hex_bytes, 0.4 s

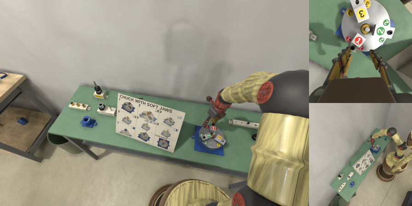R 352 805 424, 0 100 1, -88 1 -48, 59. Base. Camera 921, 0 81 59, 100 0 0

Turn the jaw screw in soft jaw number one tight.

98F7B37F48037F9800916800800800
